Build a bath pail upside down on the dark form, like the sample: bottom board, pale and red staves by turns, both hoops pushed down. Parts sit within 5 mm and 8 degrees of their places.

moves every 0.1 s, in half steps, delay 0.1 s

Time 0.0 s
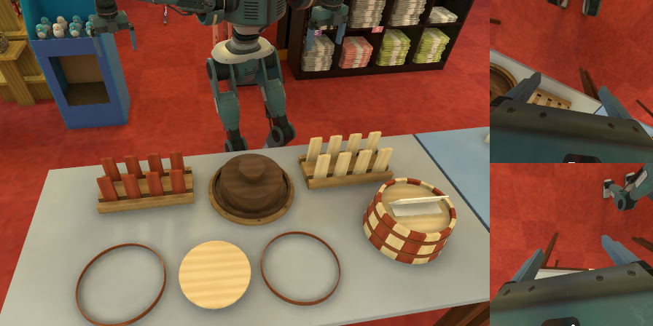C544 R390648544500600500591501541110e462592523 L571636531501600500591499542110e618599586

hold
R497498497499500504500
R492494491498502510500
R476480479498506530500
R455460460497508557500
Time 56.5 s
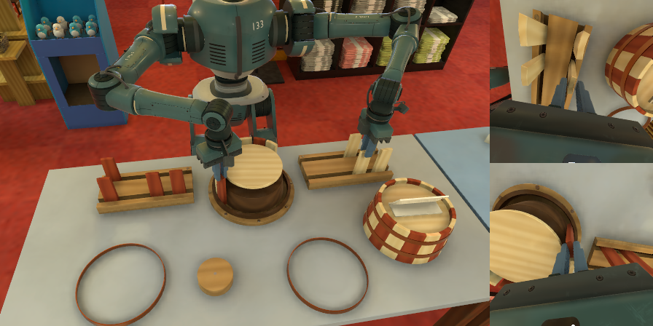C544 R484677417499600501414500449010e414623443 L594679443501600499514499401019e624608510

R499502499
hold
hold
R500500500
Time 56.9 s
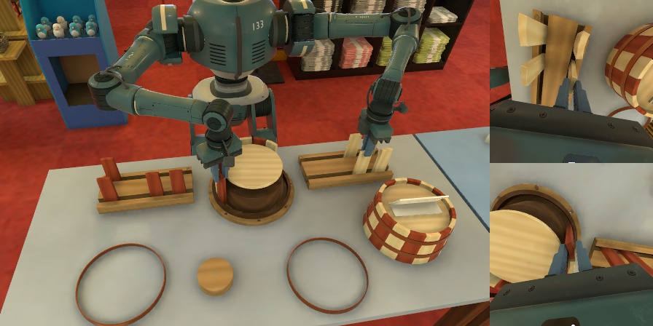C544 R484677417498600501414499449019e414623443 L594679443501600499514499401010e624608510

hold
hold
R500488500 L500486500
R500476500 L500466500
R496468501500504500500 L496424499500504500500
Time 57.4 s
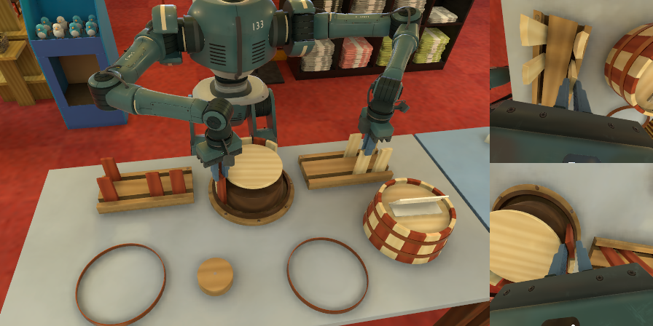C544 R484675417498600501414499449019e414622443 L594676443501600499514499401010e624608510

R487468504501510499500 L487382496500510500500
R460478508501526499500 L463356488501530499500e480446480
R429492516500546500500 L434354478503556500500e466432457
R395500525500570500500 L403378467500580500500e452434437
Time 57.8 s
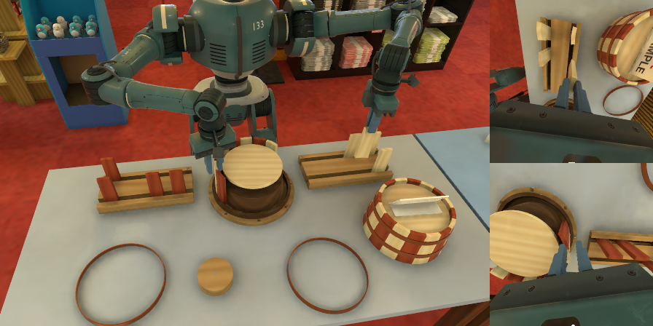C544 R478670419499600501408499462019e410620444 L589651441501600499497499400010e622601509

R372502530500586500500 L382412459500598500500
R364502533500592500500 L372454455500608500500
R361500533500594500500 L370484454501610501500
R361500533501596501500 L372500455501608501500
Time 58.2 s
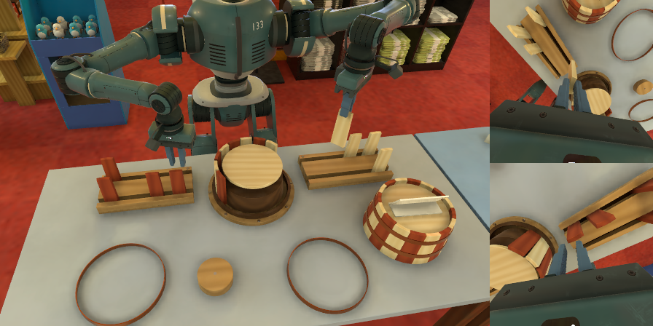C544 R447670426501600501405500533019e381621463 L560635431500600500424500435010e606589489

R358500533501596501500 L372502455499610501500e417494419
R360502531501594501500 L372502455499610501500e410498426
R363502531501592501500 L372502455499610501500e402504428
R377502529501584501500 L373502454499608501500
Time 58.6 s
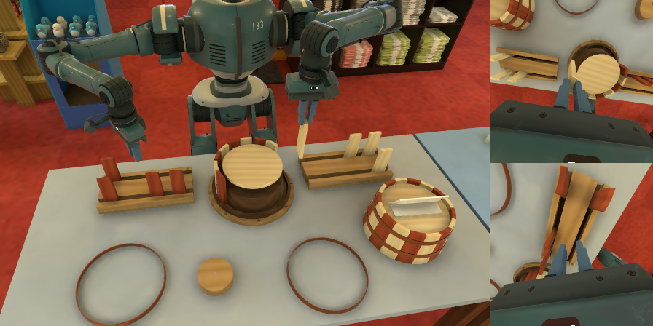C544 R417671433501600500450500587019e365621489 L532635421500600501401500512010e586588472

R395504525500572503500 L373502454499608501500
R432504516500546503500 L375502452499610501500
R466502508500522500500 L376502454497610503500
R487500501500508500500 L389502458497608503500
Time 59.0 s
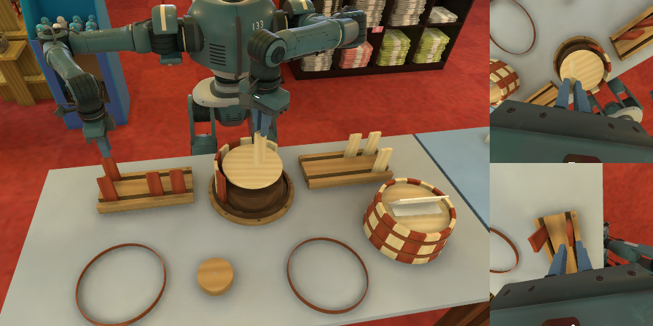C544 R401671437501600500485500599019e361620502 L504635411500600501442499581010e558593461

L408504464499610501500
L442512475497610500500
L470528487496606501500
L492566491497594503500
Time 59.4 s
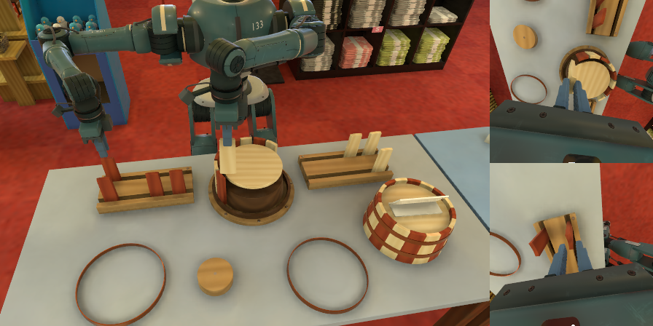C544 R400671437501600500486500599019e361620502 L490637407500600501509499600010e540596460

L499606496499580501500
R500500500 L503628497500552500500
L501624499500526500500
L501592501500510500500
